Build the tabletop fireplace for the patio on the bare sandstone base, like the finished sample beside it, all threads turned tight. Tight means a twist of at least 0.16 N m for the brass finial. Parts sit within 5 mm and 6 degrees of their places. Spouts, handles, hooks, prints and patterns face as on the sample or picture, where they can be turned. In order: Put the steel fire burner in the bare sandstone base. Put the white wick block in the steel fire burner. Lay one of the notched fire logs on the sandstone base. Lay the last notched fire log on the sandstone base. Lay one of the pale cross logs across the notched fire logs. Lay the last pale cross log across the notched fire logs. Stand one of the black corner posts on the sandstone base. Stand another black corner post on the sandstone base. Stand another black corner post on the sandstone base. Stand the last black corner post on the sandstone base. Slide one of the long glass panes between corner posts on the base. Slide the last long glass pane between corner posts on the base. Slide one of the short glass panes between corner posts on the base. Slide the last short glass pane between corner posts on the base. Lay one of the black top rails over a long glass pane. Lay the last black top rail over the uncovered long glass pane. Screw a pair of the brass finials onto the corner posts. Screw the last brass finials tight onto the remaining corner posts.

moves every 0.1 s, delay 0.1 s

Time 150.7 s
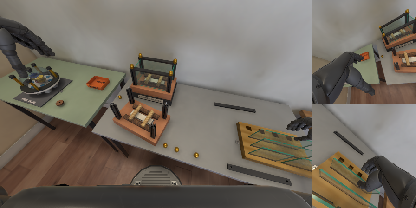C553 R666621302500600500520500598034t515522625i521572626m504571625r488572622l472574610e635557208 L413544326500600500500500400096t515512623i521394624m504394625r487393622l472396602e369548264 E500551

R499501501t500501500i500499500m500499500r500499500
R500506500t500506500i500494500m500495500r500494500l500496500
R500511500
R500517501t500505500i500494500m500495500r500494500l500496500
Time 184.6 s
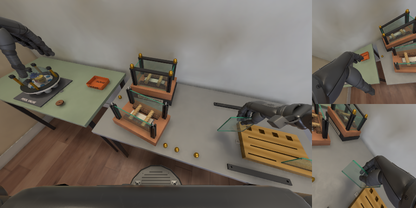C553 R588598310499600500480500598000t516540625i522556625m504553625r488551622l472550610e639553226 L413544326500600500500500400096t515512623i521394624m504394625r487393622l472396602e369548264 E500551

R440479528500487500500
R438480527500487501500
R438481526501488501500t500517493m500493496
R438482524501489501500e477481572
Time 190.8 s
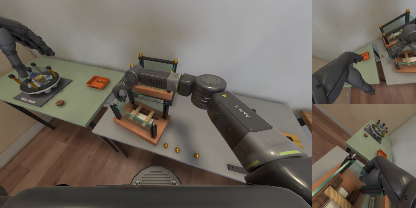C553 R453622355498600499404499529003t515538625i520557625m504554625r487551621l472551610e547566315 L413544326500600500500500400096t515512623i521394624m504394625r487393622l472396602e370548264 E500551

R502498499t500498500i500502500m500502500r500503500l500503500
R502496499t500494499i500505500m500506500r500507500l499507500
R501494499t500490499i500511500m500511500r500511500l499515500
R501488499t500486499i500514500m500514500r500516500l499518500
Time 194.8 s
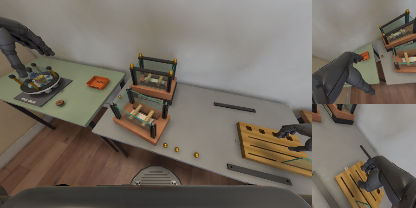C553 R641612287499600500487500599034t515522624i521572625m504571625r487572621l472574609e626553190 L413543326500600500500500400096t515512623i521394624m504394625r487393622l472396602e369548265 E500551

R559511477499514499500
R556511478499514499500e500508501
R549511481500512499500 Le499498498
R539511486500510499500
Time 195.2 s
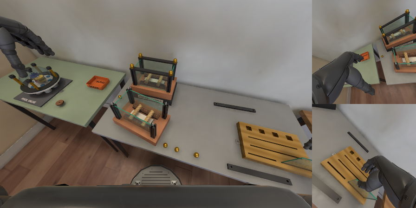C553 R668617276499600500510500599034t515522624i521572625m504571625r487572621l472574609e625556190 L413543326500600500500500400096t515512623i521394624m504394625r487393622l472396602e369548265 E500551

R528509491500507499500
R515507496499504499500
hold
hold
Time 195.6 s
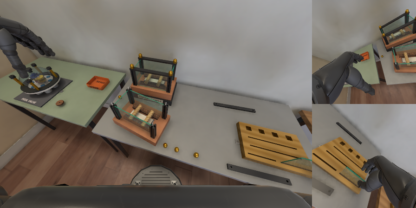C553 R678621272500600500519500598034t515522624i521572625m504571625r487572621l472574609e626558192 L413544326500600500500500400096t515512623i521394624m504394625r487393622l472396602e369548264 E500551

hold
hold
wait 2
R498499503
hold
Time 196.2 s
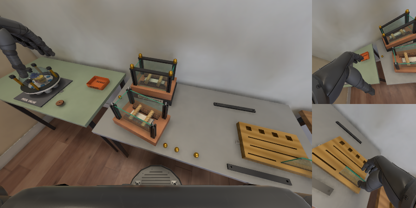C553 R678622272500600500519500598034t515522624i521572625m504571625r487572621l472574609e626557192 L413544326500600500500500400096t515512623i521394624m504394625r487393622l472396602e369548264 E500551

hold
hold
R499506501t500504500i500497500m500497500r501497500l500496500
R499512502t500505500i500495500m500495500r501495500l500494500
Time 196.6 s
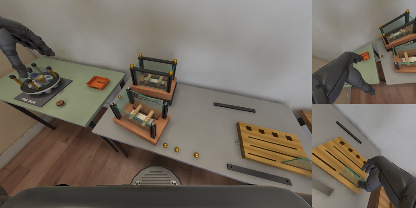C553 R677622273500600500519500598034t515522624i521572625m504571625r487572621l472574609e626558192 L413544326500600500500500400096t515512623i521394624m504394625r487393622l472396602e369548264 E500551

R499517502t500505500i500495500
R499519501t500505500i500495500m500495500r500495500l500495500
R499520501t500504500i500495500m500495500r500495500l500495500
R499518501t500504500i500495500m500495500l500495500
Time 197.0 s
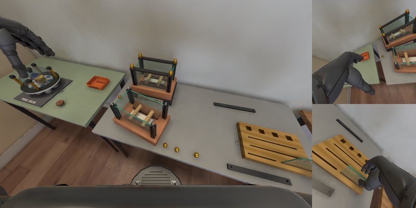C553 R677629273500600500519500598022t515528624i521565625m504565625r488566621l472567609e627560193 L413544326500600500500500400096t515512623i521394624m504394625r487393622l472396602e369548264 E500551

R499514501500501500500t500504500i500495500m500495500r500495500l500495500
R500510501t500504500i500495500m500495500r500495500l500496500
R500506501500500500500t500504500i500495500m500495500r500495500l500495500
Rt500505500i500494500m500495500r500495500l500496500
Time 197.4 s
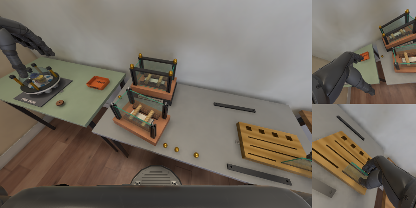C553 R677635273500600500520500598011t516533624i521559626m504559625r488560622l472561609e627562194 L413544326500600500500500400096t515512623i521394624m504394625r487393622l472396602e369548264 E500551

R499499501t499505500i500494500m500495500r500495500l500495500
Rt499505500i500494500m500495500r500495500l500495500
Rt500501500i500497500m500497500r500495500l500495500
Rt501507497i499496498m500500499r500494500l501495500
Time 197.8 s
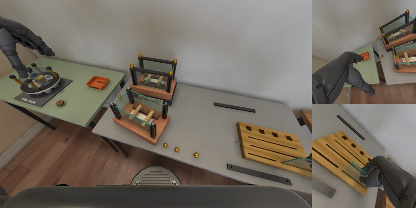C553 R677635273500600500519500598003t515537625i521555626m504554625r488555622l472556609e627562194 L413544326500600500500500400096t515512623i521394624m504394625r487393622l472396602e369548264 E500551

Rt502514494i499493496m500499498
Rt502519493i499491496m500498498
Rt502517494r500497499
Rt501516494m501497499
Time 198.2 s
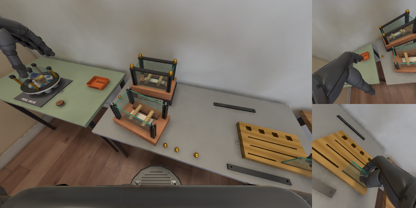C553 R677636273500600500519500598001t516538624i521554625m504553624r487551622l473551609e627562194 L413544326500600500500500400096t515512623i521394624m504394625r487393622l472396602e369548264 E500551

Ri499490496r501496498
hold
hold
R499483501
R496467503500499500500
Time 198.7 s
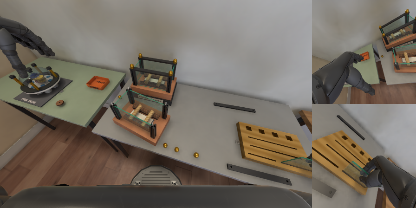C553 R677633273500600500519500598000t516539624i520554626m505553625r488551622l473551609e627561194 L413544326500600500500500400096t515512623i521394624m504394625r487393622l472396602e369548264 E500551

R480463511500495500500e496488491
R461469520500490500500
R446476526500486500500
R440481526500485500500
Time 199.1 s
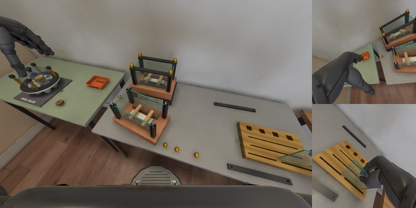C553 R664620280500600500507500600000t516539624i520555626m505553625r488550622l473551609e626555191 L413543326500600500500500400096t515512623i521394624m504394625r487393622l472396602e369548265 E500551

R437485526500484501500
R437487525500484501500e504496504
R436487526500484501500e506498509
R436488526501485501500e508496514
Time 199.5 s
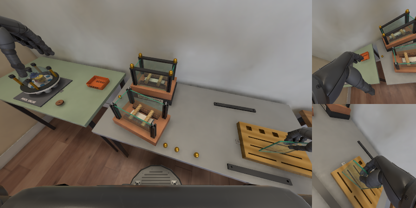C553 R638615290500600500484500599000t516539624i520555626m505553625r488550622l473551609e627554193 L413544326500600500500500400096t515512623i521394624m504394625r487393622l472396602e369548264 E500551

R436489525501484501500e511497519
R436488524500484501500e512499523
R437486523500485501500
R436486522500485501500
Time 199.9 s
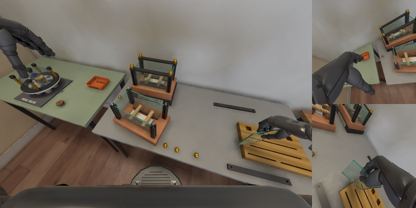C553 R615611298499600501465499594000t516539624i520555626m505553625r488550622l473551609e631552199 L413544326500600500500500400096t515512623i521394624m504394625r487393622l472396602e369548264 E500551

R436484522501485500500
R436484521501485500500
R437483520500485501500
R437482519500485501500
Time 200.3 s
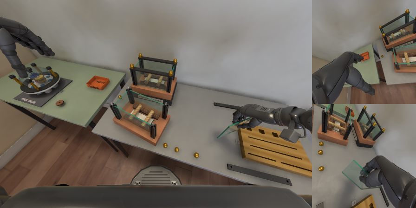C553 R589605307499600501446499584000t516539624i520555626m505553625r488550622l473551609e637551215 L413544326500600500500500400096t515512623i521394624m504394625r487393622l472396602e369548264 E500551

R436480518501485501500
R437479517501485500500
R436477515500485500500
R437476514500486501500t500515495i500489496
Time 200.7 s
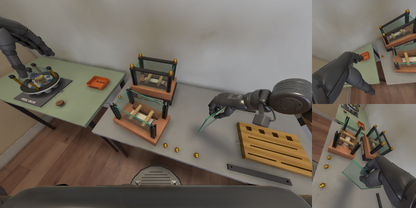C553 R562597314499600501429498570000t516539624i520555626m505553625r488550622l473551609e640551242 L413544326500600500500500400096t515512623i521394624m504394625r487393622l472396602e369548264 E500551

R437475513501486501500
R437474512501485501500e471479569 Le500500501
R437475512501485500500e464474566
R437477512501486500500e459477561 Le499499499
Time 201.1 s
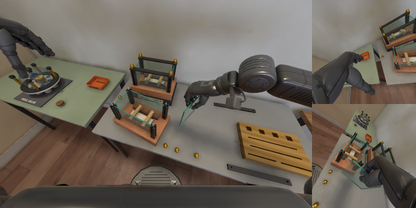C553 R536588319498600501416498554000t516539624i521555626m505553625r488550622l473551609e632547272 L413544326500600500500500400096t515512623i521394624m504394625r487393622l472396602e369549264 E500551

R440483510500486501500e457487553
R446486509501487501500
R459497507501490501500
R471505504501492501500
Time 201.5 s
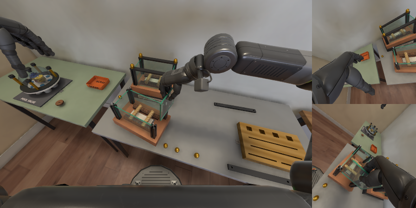C553 R511581324498600501407498535000t516539624i521555626m505553625r488550622l473551609e611539298 L413544326500600500500500400096t515512623i521394624m504394625r487393622l472396602e370548263 E500551

R486506502
hold
R502499499500500500500
R502499499
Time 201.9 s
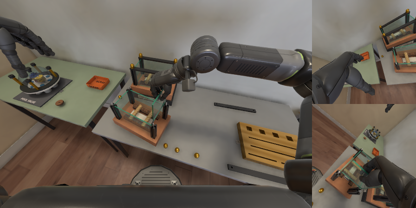C553 R507583324497600502405497532000t516539624i521555626m505553625r488550622l473551609e608540301 L413544326500600500500500400096t515512623i521394624m504394625r487393622l472396602e370548263 E500551

hold
R502502499
R504508498499501500500
R505512498
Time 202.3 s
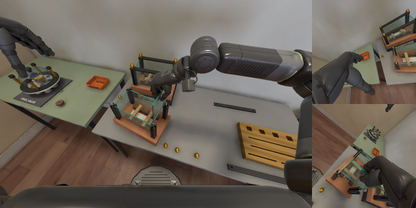C553 R507585324498600501405498532000t516539624i521555626m505553625r488550622l473551609e608541301 L413544326500600500500500400096t515512623i521394624m504394625r487393622l472396602e370548263 E500551

R504514499499501499500
R502512499
R500509499500500500500
R501506499
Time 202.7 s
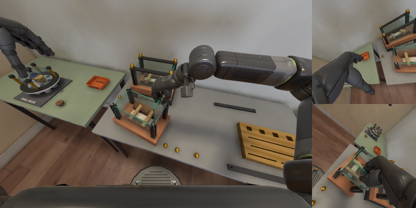C553 R508590324499600500406499533000t516539624i521555626m505553625r488550622l473551609e608543301 L413544326500600500500500400096t515512623i521394624m504394625r487393622l472396602e370548263 E500551

R501505499
R502503499
R501501499
hold
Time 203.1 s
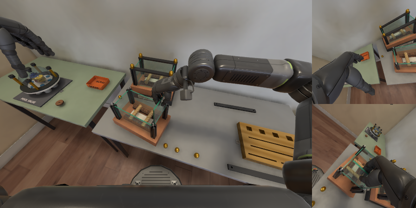C553 R508592324498600500406498533000t516539624i521555626m505553625r488550622l473551609e608545301 L413544326500600500500500400096t515512623i521394624m504394625r487393622l472396602e370548263 E500551

hold
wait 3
R503498498
R503498497
hold
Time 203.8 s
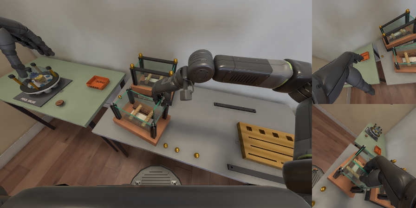C553 R508592324498600500406498533000t516539624i521555626m505553625r488550622l473551609e608545301 L413544326500600500500500400096t515512623i521394624m504394625r487393622l472396602e370548263 E500551

hold
R501501499
R501509499e501502500
R501519499e501507500
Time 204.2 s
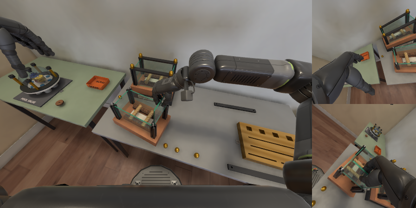C553 R508592324498600500406498533000t516539624i521555626m505553625r488550622l473551609e609545300 L413544326500600500500500400096t515512623i521394624m504394625r487393622l472396602e370548263 E500551

R501528500e500512501
R501533500
R501535500
R501535499
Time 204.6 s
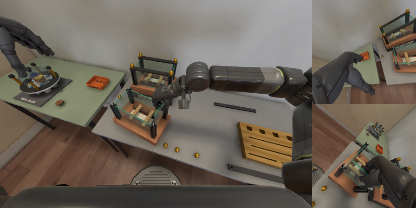C553 R508604324498600500406499533000t516539624i521555626m505553625r488550622l473551609e608551301 L413543326500600500500500400096t515512623i521394624m504394625r487393622l472396602e370548264 E500551

R501534499
R501531499
R502525499
R501517499
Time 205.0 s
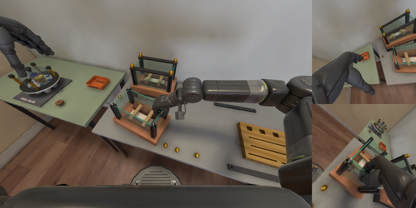C553 R508619324498600500406499533000t516539624i521555626m505553625r488550622l473551609e608559301 L413543326500600500500500400096t515512623i521394624m504394625r487393622l472396602e370548264 E500551

R501508499
hold
hold
hold
